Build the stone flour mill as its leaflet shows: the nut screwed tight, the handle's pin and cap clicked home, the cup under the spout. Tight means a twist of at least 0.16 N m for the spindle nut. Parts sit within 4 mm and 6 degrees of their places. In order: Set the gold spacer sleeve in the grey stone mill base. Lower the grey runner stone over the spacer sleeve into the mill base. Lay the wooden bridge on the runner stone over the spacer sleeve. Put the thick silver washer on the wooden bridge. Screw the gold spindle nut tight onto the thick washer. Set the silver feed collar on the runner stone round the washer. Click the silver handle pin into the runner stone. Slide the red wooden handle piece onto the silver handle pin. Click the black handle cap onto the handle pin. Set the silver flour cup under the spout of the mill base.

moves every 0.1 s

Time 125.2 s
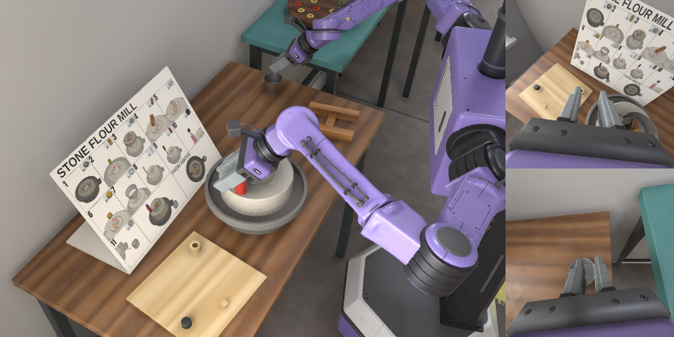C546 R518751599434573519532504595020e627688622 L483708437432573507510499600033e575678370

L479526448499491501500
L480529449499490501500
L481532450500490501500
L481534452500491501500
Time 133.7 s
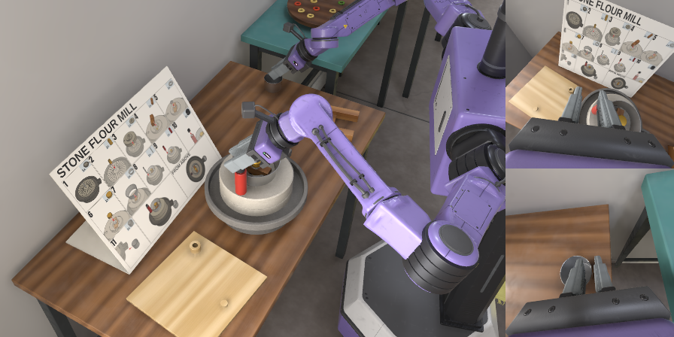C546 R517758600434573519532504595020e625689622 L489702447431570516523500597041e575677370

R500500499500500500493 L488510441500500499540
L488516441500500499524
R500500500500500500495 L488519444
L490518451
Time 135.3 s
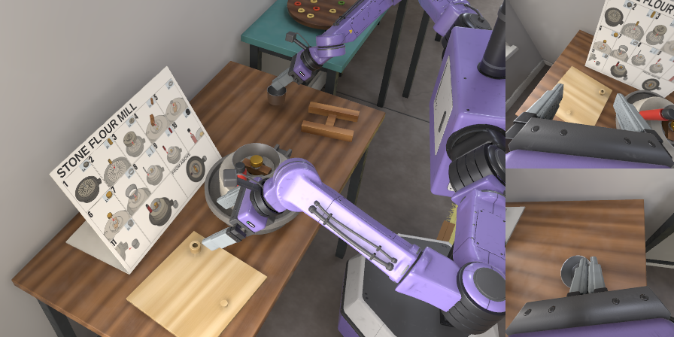C546 R518753575432572509517504598006e618686620 L483711415431571516523500597093e590690361

R504496431499486500500e469496488
R504497432499486500500
R504498432499486500500
R504500432500485500500
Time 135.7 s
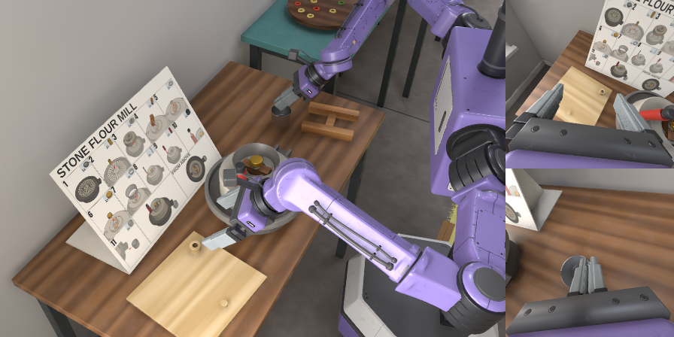C546 R520752550431572496499504600006e606684615 L483711415431571516523500597093e590690361

R504501433500486500500
R504504441500488500500
R503507452500490500500
R502506471
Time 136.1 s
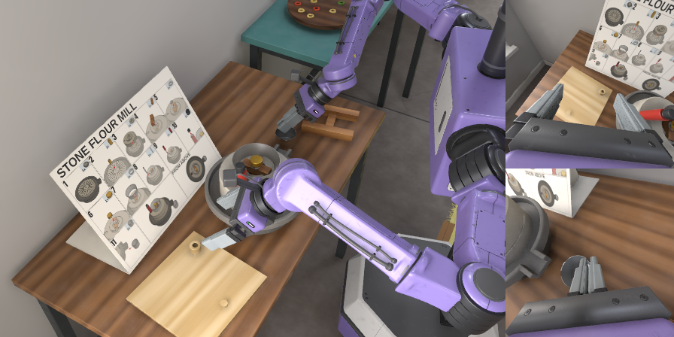C546 R521753528433573486484504599006e592683606 L483712414431571516523500597093e590690361

R501503487499497500500
hold
hold
hold
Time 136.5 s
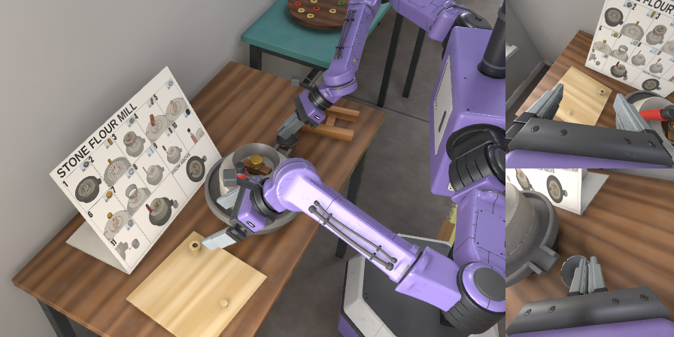C546 R521754525433572484481504598006e591683604 L483711415431571516523500597093e590690361

R500505500499500501500
R500510498498500501500
R499510492
R498506485
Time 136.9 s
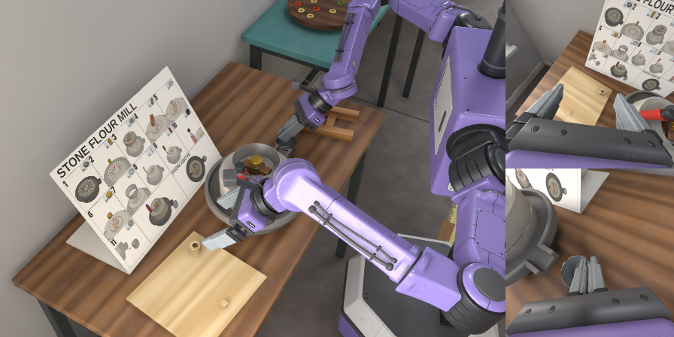C546 R521757524432572483481506598006e590686604 L483711415431571516523500597093e590690361

R497502480
R497500479
R498501483
R499503488
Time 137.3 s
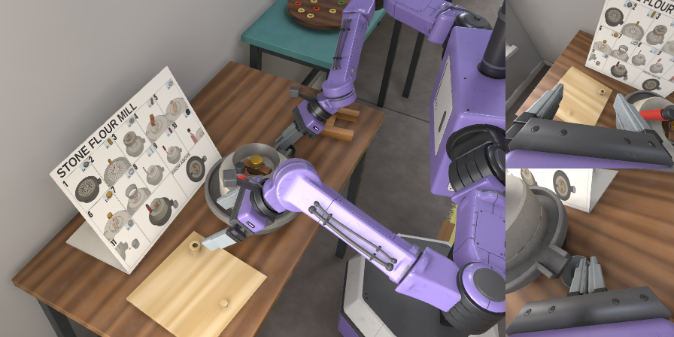C546 R520758517432572483481506598006e585686599 L483711414431571516523500597093e590690361

R499503494
hold
hold
hold
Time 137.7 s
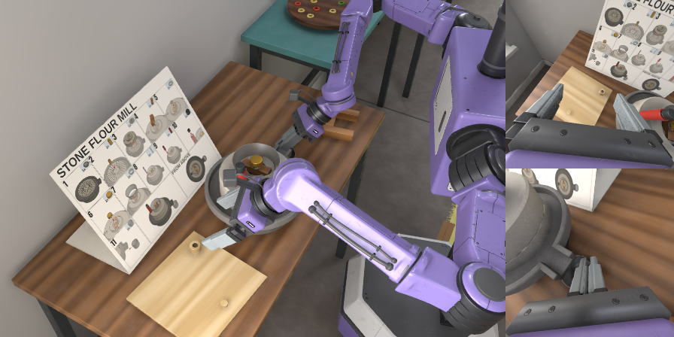C546 R519758515432572483481506598006e583687597 L483711415431571516523500597093e590690361

R500500500500500500510
R500500500500500500509
hold
hold
R501497501
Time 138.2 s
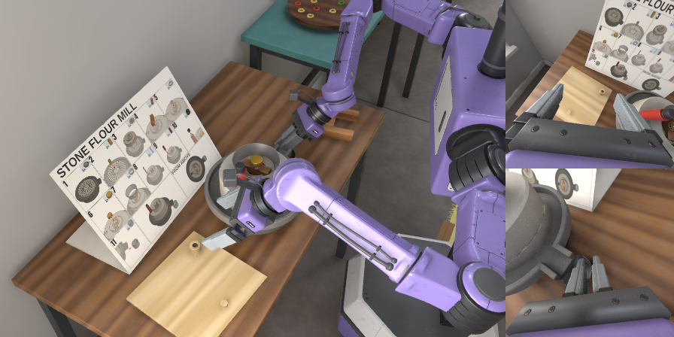C546 R519758515432572483481506598015e583687597 L483711415431571516523500597093e590690361

R501483502
R501467504
R502452507
R505445511
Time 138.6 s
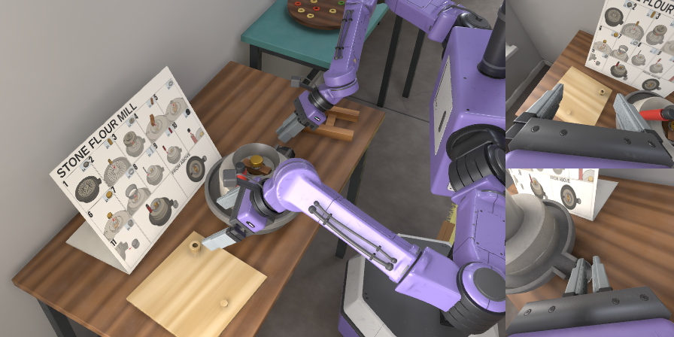C546 R520746517432572483481506598015e586681600 L483711415431571516523500597093e590690361

R507441515
R509442517
R509449517
R508458514500500500540
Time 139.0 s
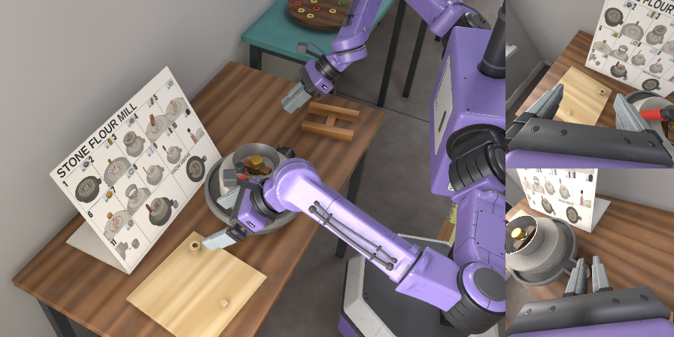C546 R523726523432571483481506598015e596671606 L483711415431571516523500597093e590690361

R505475509500500500540
R502489504500500500540
R500498501500500500540
R499500500500500500538
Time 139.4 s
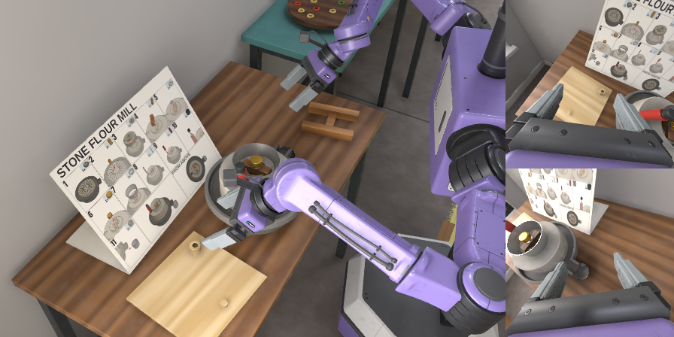C546 R524721524432571482481506598094e600669607 L483711415431571516523500597093e590690361

hold
hold
hold
hold
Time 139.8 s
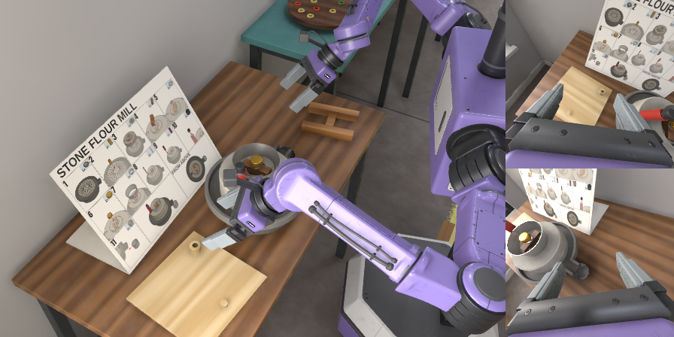C546 R524721524432571482481506598094e600669607 L483711415431571516523500597093e590690361

hold
hold
hold
hold
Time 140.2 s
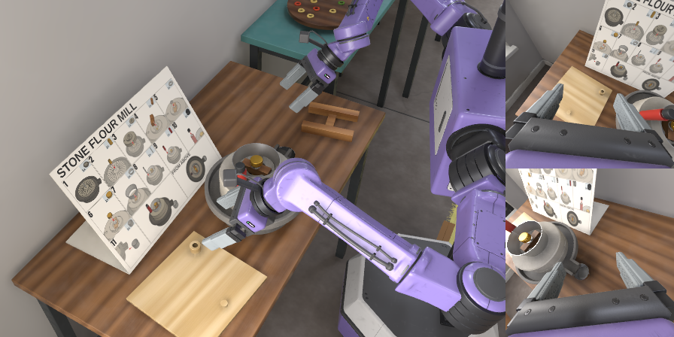C546 R524721524432571482481506598094e600669607 L483711415431571516523500597093e590690361

done
